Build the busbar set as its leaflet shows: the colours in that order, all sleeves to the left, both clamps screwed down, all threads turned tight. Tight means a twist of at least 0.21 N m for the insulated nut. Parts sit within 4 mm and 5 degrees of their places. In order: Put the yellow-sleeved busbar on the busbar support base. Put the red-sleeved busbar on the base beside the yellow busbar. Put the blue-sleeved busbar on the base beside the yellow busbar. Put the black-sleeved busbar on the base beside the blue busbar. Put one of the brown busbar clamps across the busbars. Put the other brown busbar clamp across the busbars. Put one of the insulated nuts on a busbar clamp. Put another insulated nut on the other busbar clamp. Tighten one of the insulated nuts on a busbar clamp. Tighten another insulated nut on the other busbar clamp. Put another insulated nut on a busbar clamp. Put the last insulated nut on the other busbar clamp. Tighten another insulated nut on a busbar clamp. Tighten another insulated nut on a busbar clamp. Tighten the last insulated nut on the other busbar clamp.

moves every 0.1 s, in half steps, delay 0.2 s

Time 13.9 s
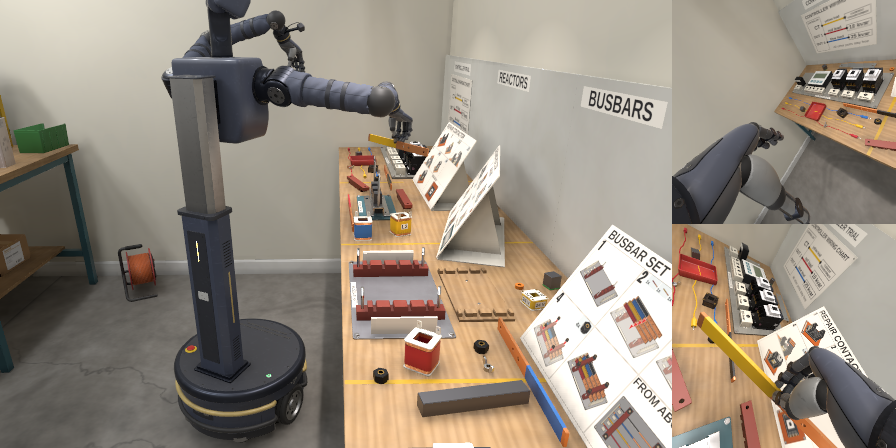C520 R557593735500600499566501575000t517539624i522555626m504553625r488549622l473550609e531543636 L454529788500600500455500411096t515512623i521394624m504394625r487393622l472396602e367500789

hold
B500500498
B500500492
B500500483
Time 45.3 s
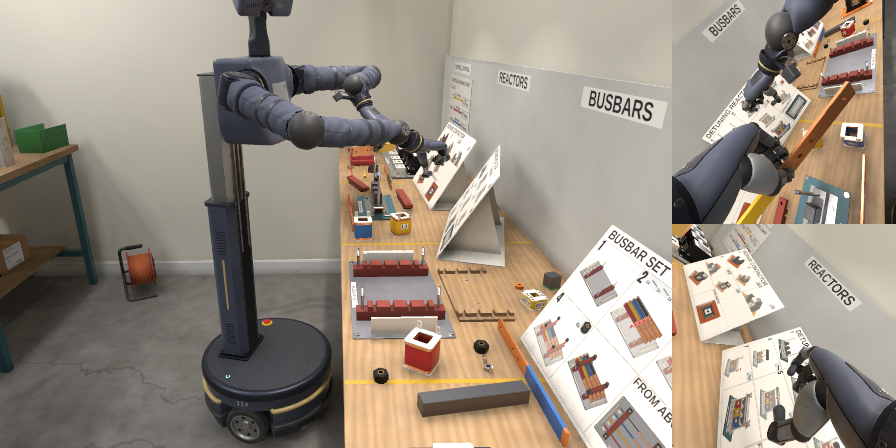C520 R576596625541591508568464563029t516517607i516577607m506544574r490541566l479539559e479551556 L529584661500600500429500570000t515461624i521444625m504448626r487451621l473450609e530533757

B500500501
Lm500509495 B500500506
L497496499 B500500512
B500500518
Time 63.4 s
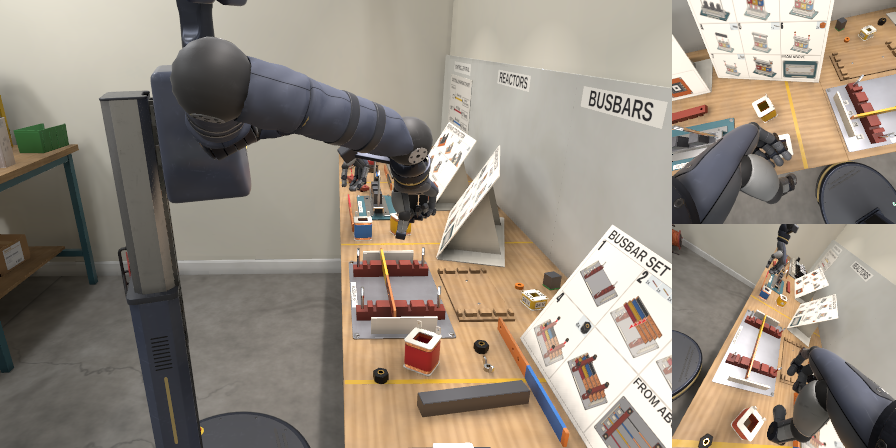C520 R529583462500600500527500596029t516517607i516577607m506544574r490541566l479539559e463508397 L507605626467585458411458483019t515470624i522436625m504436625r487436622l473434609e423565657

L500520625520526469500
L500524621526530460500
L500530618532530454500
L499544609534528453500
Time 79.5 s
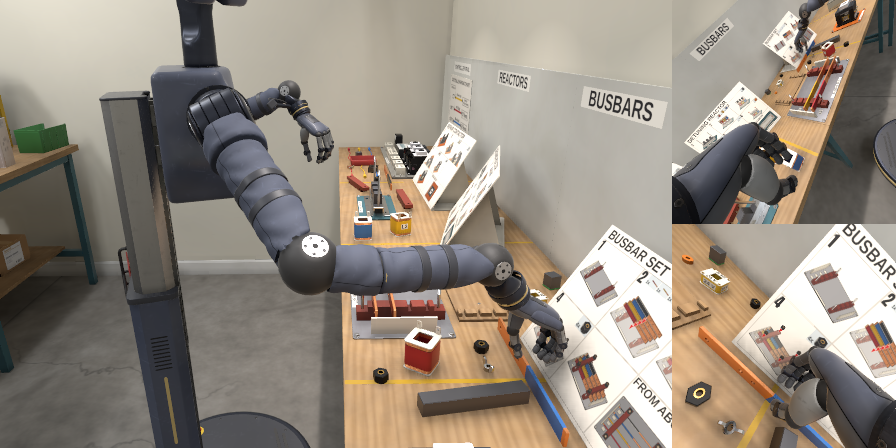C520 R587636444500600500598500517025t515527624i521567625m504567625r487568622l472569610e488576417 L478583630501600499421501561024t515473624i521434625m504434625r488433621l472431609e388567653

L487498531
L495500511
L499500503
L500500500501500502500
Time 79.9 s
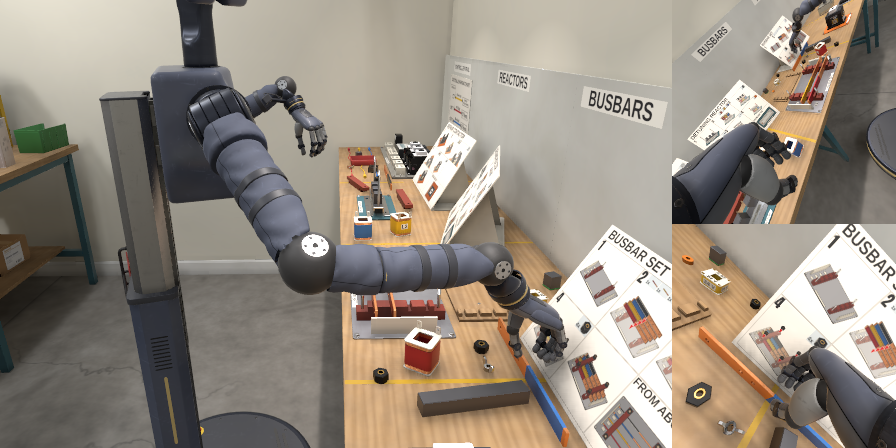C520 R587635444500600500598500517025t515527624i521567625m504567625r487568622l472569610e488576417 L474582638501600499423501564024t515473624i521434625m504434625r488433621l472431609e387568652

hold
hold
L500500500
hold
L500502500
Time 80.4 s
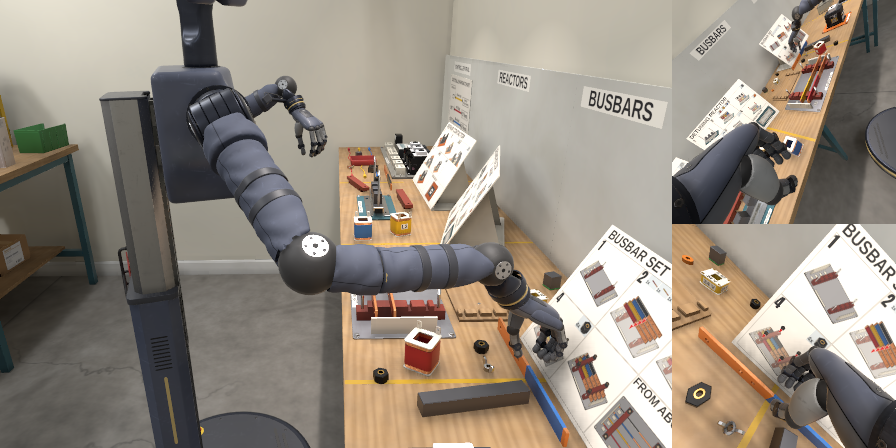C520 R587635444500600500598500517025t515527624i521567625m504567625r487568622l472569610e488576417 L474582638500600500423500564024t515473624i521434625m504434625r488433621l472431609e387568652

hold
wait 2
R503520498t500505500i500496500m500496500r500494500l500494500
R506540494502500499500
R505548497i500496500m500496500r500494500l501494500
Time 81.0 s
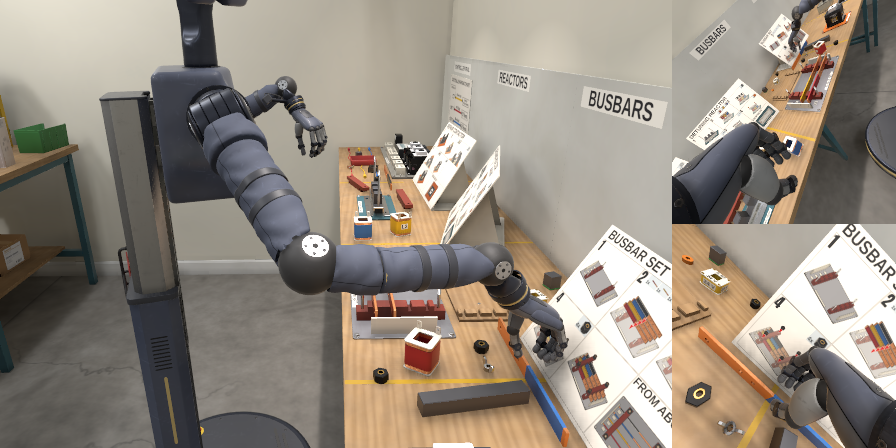C520 R587635444500600500598500517025t515527624i521567625m504567625r487568622l472569610e488576417 L474583638500600500423500564024t515473624i521434625m504434625r488433621l472431609e387568652

R502544499t500504500i500496500m500496500r500494500l501494500
R500528500t500504500i500496500m500496500r500494500l500494500
Rt500504500i500496500m500496500r500494499l500494500
Rt500504500i500495500m500496500r500494499l500494500
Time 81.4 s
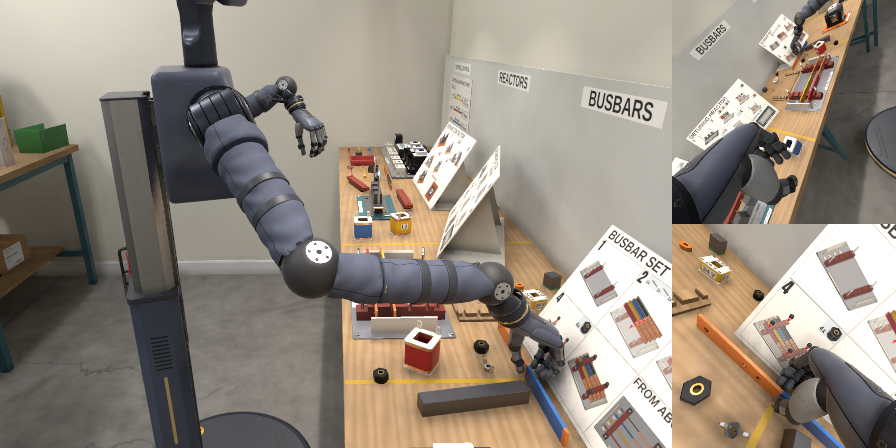C520 R588646443500600501598500517013t515533624i521561625m504561625r487559622l473560610e489581421 L474583638500600500423500564024t515473624i521434625m504434625r488433621l472431609e387568652

Rt500504500i500495500m500496500r500495500
Rt499500500i500495500m500495500
Ri500499500m500495500
Rm500495500
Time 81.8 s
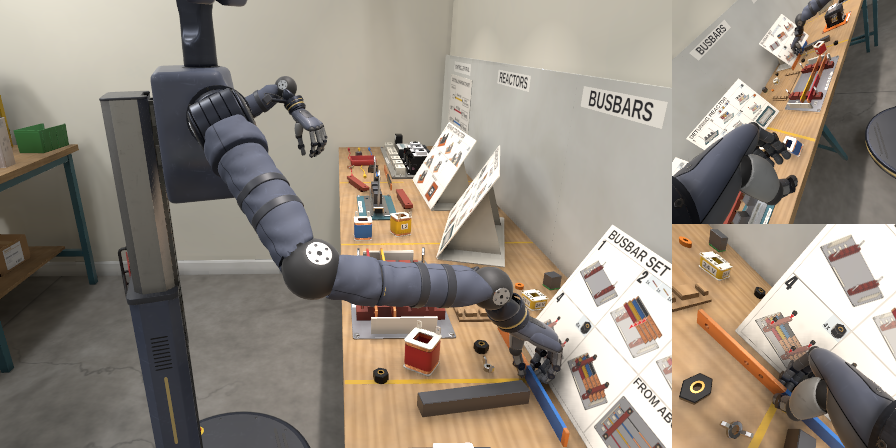C520 R588646443500600501598500517005t515536625i521556626m504556625r487552622l472554610e489581421 L474583638500600500423500564024t515473624i521434625m504434625r488433621l472431609e387568652

Rt501511497i500495498m500500499r500498500l500498500
Rt502520493i499490496m500499498
R500496500t503525490i499487495m500497497
R500482500m500495498r501496498
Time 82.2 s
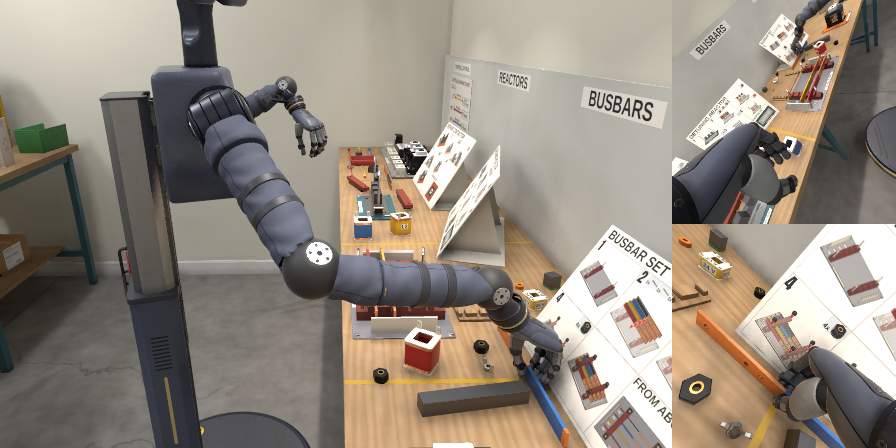C520 R588646443500600500598500517002t515537625i521555625m504553625r487550622l472552610e489581421 L474583638500600500423500564024t515473624i521434625m504434625r488433621l472431609e387568652

R500464500t502522491m501495497
R501444502i499486494
R498436501
R500440500m500496498
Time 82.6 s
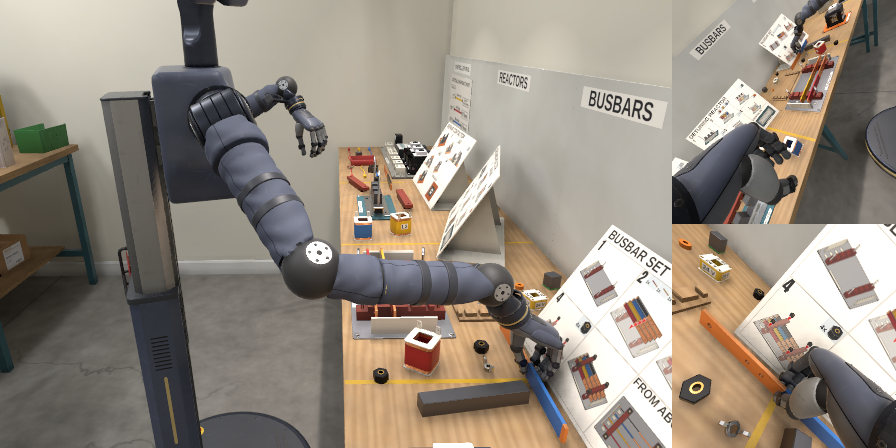C520 R588642443500600500598500517001t516539624i521556626m504553624r488550622l472551610e488578419 L475583638500600500423500564024t515473624i521434625m504434625r488433621l472431609e387568652

R500454500
R501474502
hold
hold
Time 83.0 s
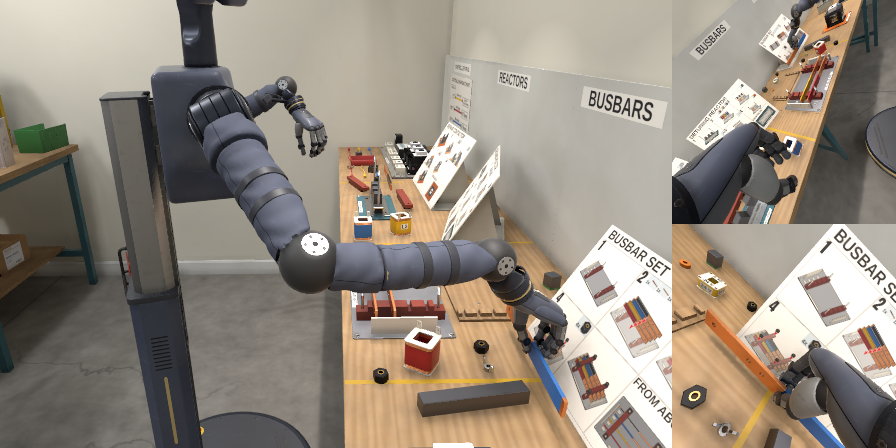C520 R588631443500600500598500517000t516539624i520556626m504553624r488549621l472551610e488575416 L474583638500600500423500564024t515473624i521434625m504434625r488433621l472431609e387568652

L498500501
hold
hold
hold
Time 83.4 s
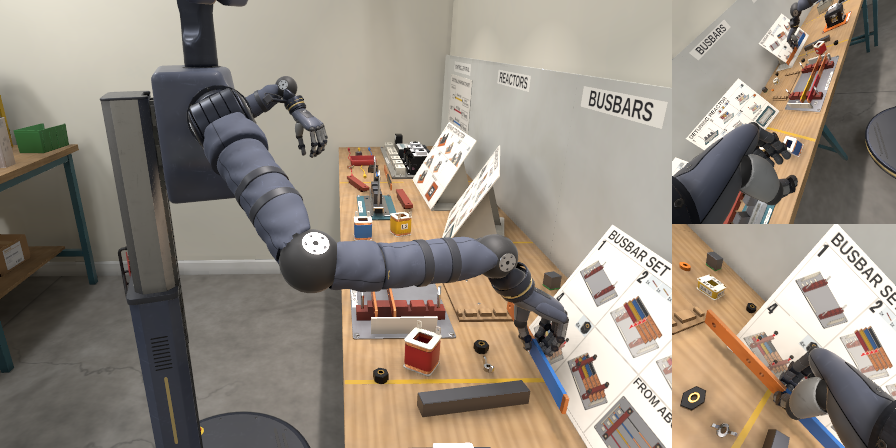C520 R588631443500600500598500517000t516539624i520556626m504553624r488549621l472551610e488575416 L474583638500600500423500564024t515473624i521434625m504434625r488433621l472431609e387568652

R498494501
hold
Rt500521492i500485494r500498499
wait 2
R497468499
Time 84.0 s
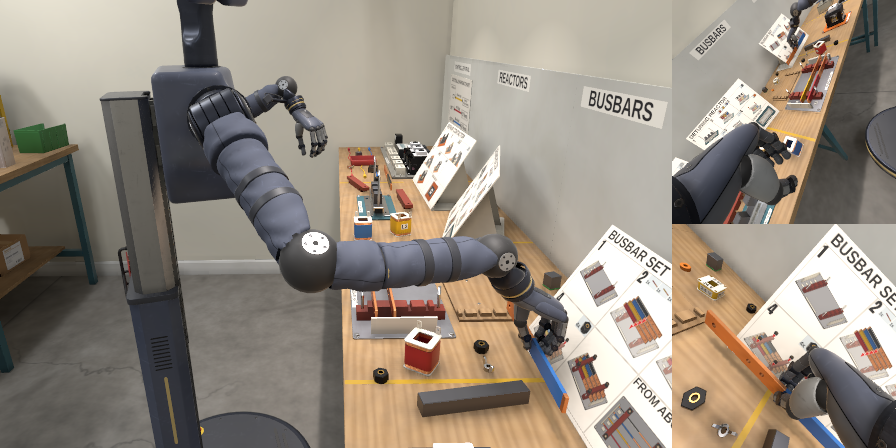C520 R588631444500600501598500517001t516539624i520556626m504553624r487549621l472551610e488575416 L474583638500600500423500564024t515473624i521434625m504434625r488433621l472431609e387568652

R497438502500498500500
R492414510500488500500
R486410522500476500500
R477428535500462500500
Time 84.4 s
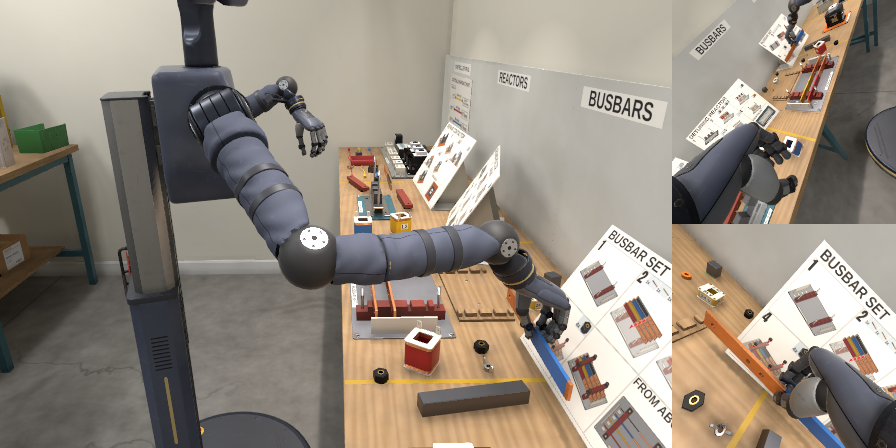C520 R588623444500600501598500519001t516539624i520556626m504553624r487549622l472551610e488572414 L475583638500600500423500564024t515473624i521434625m504434625r488433621l472431609e387568652

R471458546500448500500
R469482550502442499500
R470492552503442501500
R468498553501442502500
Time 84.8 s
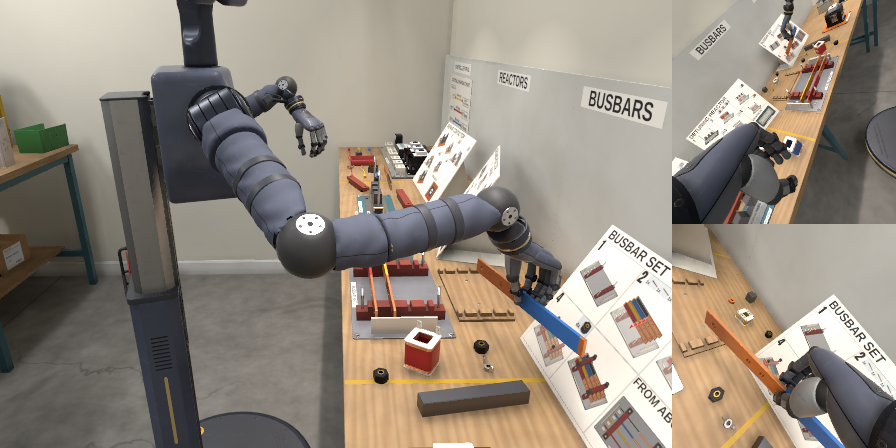C520 R582610453501600501584499554001t516539624i520556626m504553624r487549622l472551610e488566411 L474583638500600500423500564024t515473624i521434625m504434625r488433621l472431609e387568652

R468498553503442501500
R467496551503442501500
R467496551500442500500
R469498550500442500500
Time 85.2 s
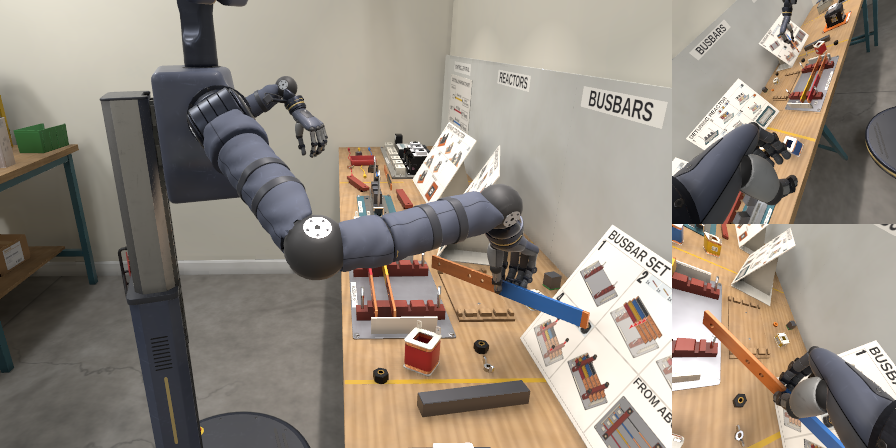C520 R575610465499600502552499585001t516539624i520556626m504553624r487549622l472551610e492569415 L474583638500600500423500564024t515473624i521434625m504434625r488433621l472431609e387568652

R470496552501442502500t500521491m500497499
R470496552501442502500
R468496553501442502500
R467496551501442502500
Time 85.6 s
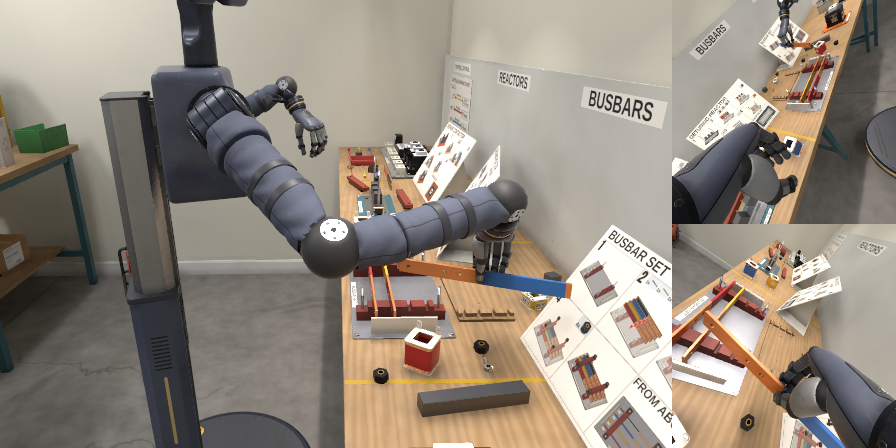C520 R568610476498600502510498599001t515539624i520556626m504553625r487549622l472551610e498572422 L474583638500600500423500564024t515473624i521434625m504434625r488433621l472431609e387568652

R467496551501442502500
R469496550501442502500
R470496552500442500500
R470496552500444500500
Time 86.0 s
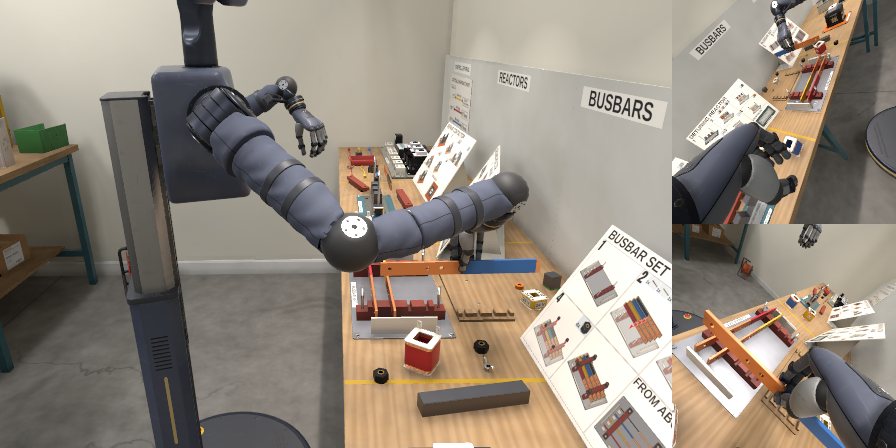C520 R561610487496600501466497594001t515539624i520556626m504553625r487550622l472551610e505573432 L474583638500600500423500564024t515473624i521434625m504434625r488433621l472431609e387568652

R468496553499444503500e532492548
R468496553499442503500e536476543
R467496551501442502500e537466537
R467496551499444503500e536462539
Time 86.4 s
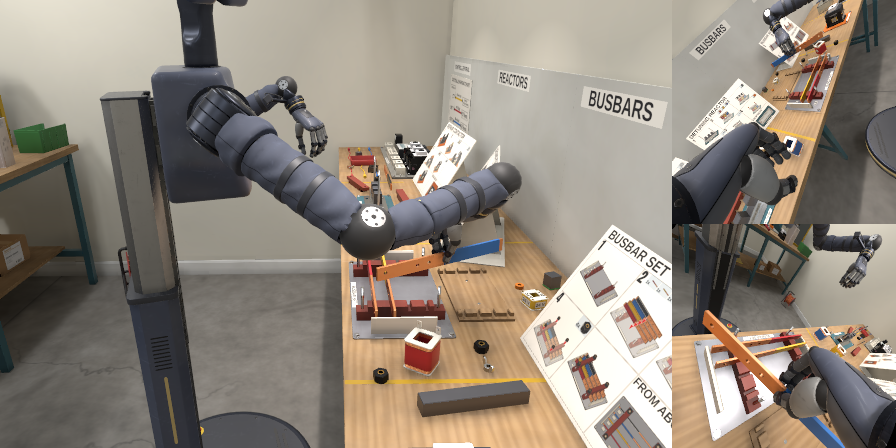C520 R554611499496600500429497570001t515539624i520556626m504553625r487550622l472551610e513571442 L474583638500600500423500564024t515473624i521434625m504434625r488433621l472431609e387568652

R467496551498444501500e537460545
R469496550500442500500e535458549
R470496552501442502500e534454554
R468498553499442503500e530458562
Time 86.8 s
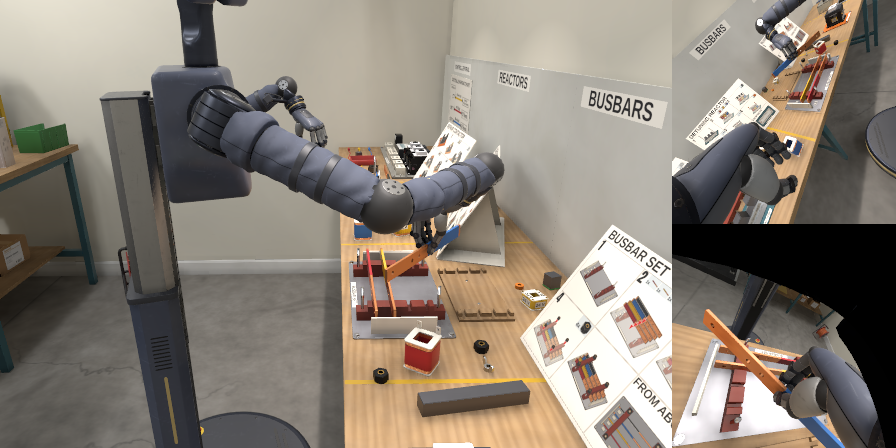C520 R547611510496600497405497532001t515539624i520556626m504554625r487550622l472551610e521563452 L474583638500600500423500564024t515473624i521434625m504434625r488433621l472431609e387568652

R467504551498444501500e526458564
R468524548498446501500e520470569
R471546543498450501500e509494571
R483566528500468500500e498520554
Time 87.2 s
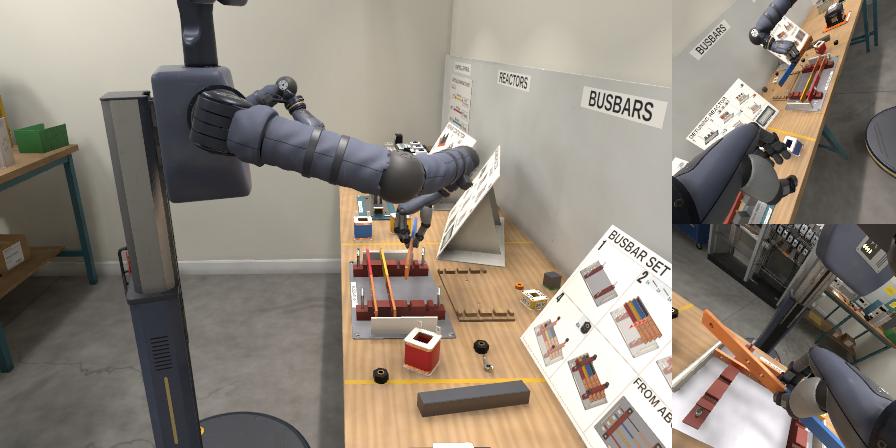C520 R541612520496600495400496494001t515539624i520556626m504554625r487550622l472551610e525556462 L474583638500600500423500564024t515473624i521434625m504434625r488433621l472431609e387568652

R493576512500486500500e490534536
R497570499e490532521
R499552498e491522511
R500526500
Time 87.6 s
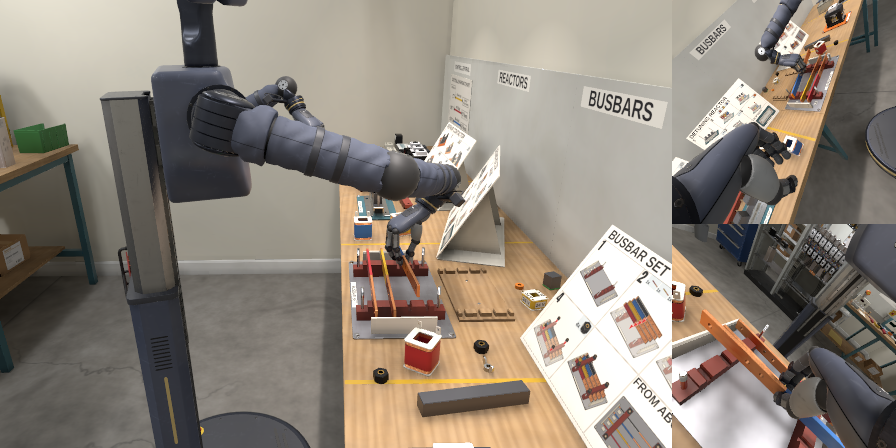C520 R538628525496600493404495474001t515539624i520556626m504554625r487550622l472551610e525559474 L474583639500600500423500564024t515473624i521434625m504434625r488433621l472431609e387568652

R498506501
hold
hold
Rt499520491i500484493
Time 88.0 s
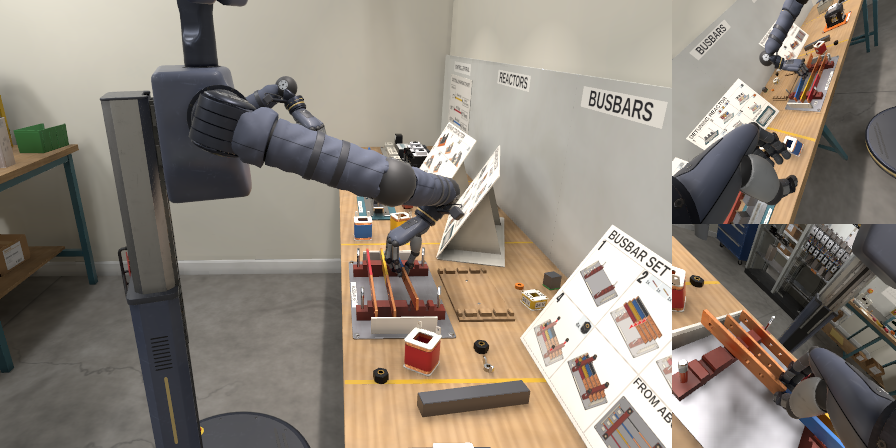C520 R538634525497600493404495474001t515539624i520556626m504554625r487550622l472551610e524562477 L474583639500600500423500564024t515473624i521434625m504434625r488433621l472431609e387568652

hold
hold
R500496500504506499500i498486494r501496498
R499496498507510500500
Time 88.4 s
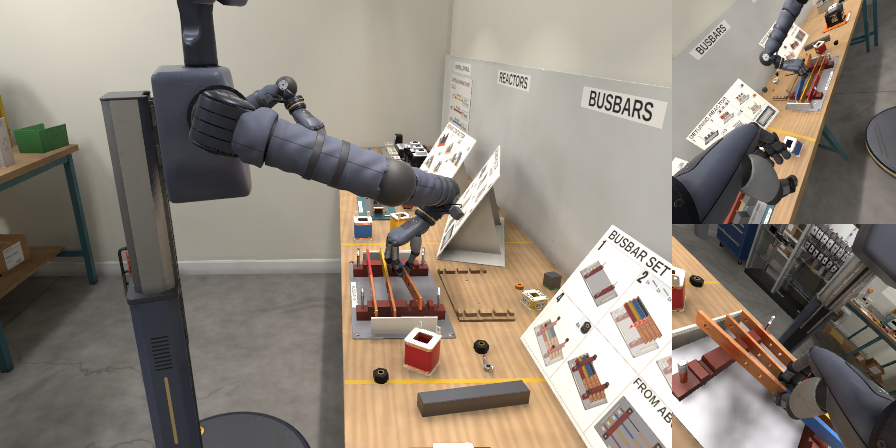C520 R538634525497600493404495474001t515538624i522554625m504553625r487551622l472551610e524562477 L474583638500600500423500564024t515473624i521434625m504434625r488433621l472431609e387568652

R499500496
R501504497501502502500
R498512501
R499518503
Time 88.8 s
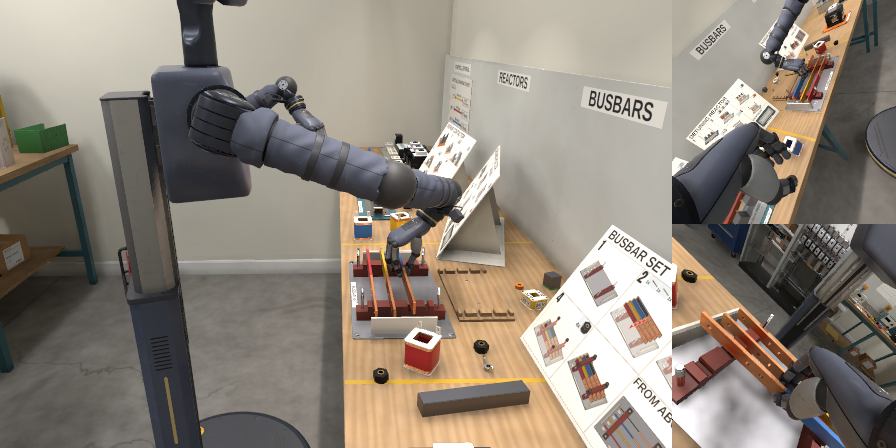C520 R538634525496600497402495478001t515538624i520555625m504553625r487549621l472551610e524563474 L474583638500600500423500564024t515473624i521434625m504434625r488433621l472431609e387568652

R500518500
R500516500
R497510499t501521492i500485494r500498499
hold
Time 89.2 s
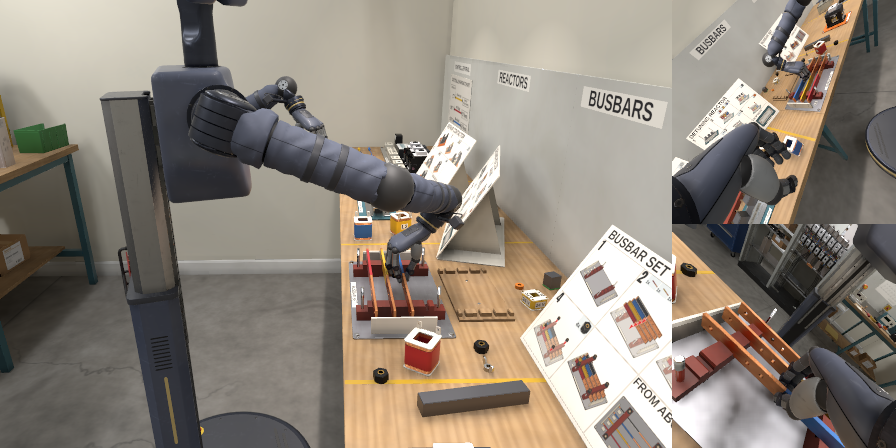C520 R538639525496600497402495479001t515538624i520555625m504553625r488549621l472551610e523565476 L474583638500600500423500564024t515473624i521434625m504434625r488433621l472431609e387568652

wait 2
R499504498t500511496i500492497m500499499r500499500
R499502498t499500500i499500500m500501500r501500500
Rt500498500i500502500m500502500r500502500l500502500
R500500500t500498500i500503500m500503500r500503500l500503500
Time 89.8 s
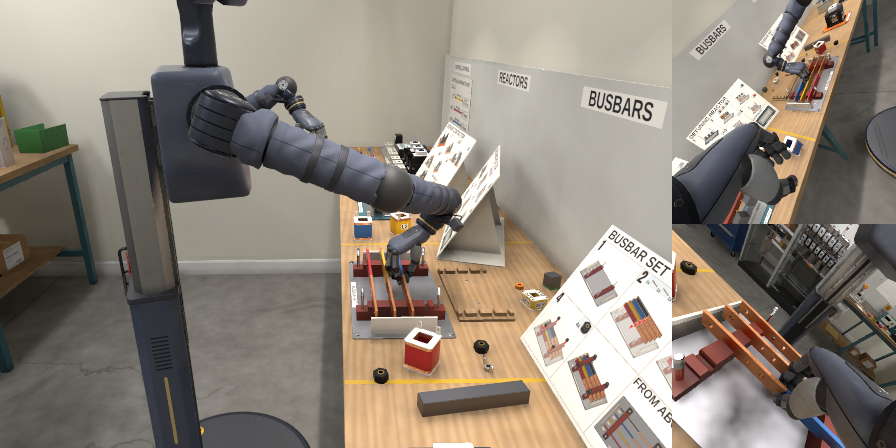C520 R538639525496600497402495478002t515537625i520555626m504553624r487549622l472551610e523565476 L474583638500600500423500564024t515473624i521434625m504434625r488433621l472431609e387568652

R500496500t500497499i500504499m500504500r499504500l500505500
R500486500t500493500i500507500m500510501r500511500l500512500
R500464500t500492500i501509500m500514501r500515500l500514500
R499442498502502499500m500513501l500511500
